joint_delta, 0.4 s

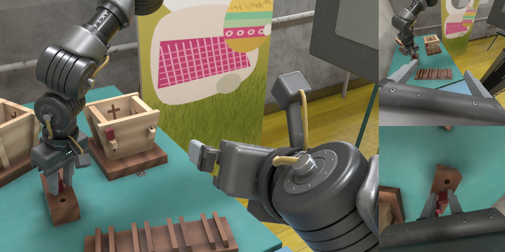R joints 88 13 -133 56 -56 9 -161, 660 -298 70, 11 -19 -98, 86 51 0, 28. L joints 64 47 -55 104 -59 36 -142, 480 129 340, -19 -91 -38, -92 30 -25, 110. Torso joints 779. Base. Camera 719 486 617, -37 -79 -48, -90 43 0

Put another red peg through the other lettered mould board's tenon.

R500500500499500500500472 B500500500
